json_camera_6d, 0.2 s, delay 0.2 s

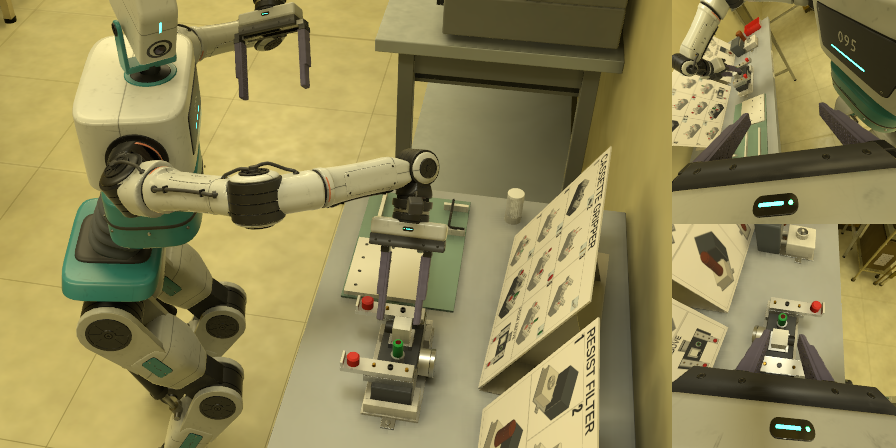R 110 158 1596, -11 99 6, -98 -12 17, 52. L -127 -279 1878, 6 98 -18, -92 12 37, 128. Base. Camera 1269, -2 -76 -65
{"right": {"position": [0.110, 0.158, 1.596], "rotation": [-0.173, 0.035, -0.984, -0.978, -0.122, 0.167], "gripper": 0.052}, "left": {"position": [-0.127, -0.279, 1.878], "rotation": [-0.385, -0.142, -0.912, -0.921, 0.121, 0.370], "gripper": 0.128}, "base": [0.000, 0.000, 0.000]}

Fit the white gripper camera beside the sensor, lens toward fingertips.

{"right": {"position": [0.096, 0.101, 1.581], "rotation": [-0.046, 0.057, -0.997, -0.999, -0.022, 0.045], "gripper": 0.052}, "left": {"position": [-0.127, -0.279, 1.878], "rotation": [-0.385, -0.142, -0.912, -0.921, 0.121, 0.370], "gripper": 0.128}, "base": [0.000, 0.000, 0.000]}
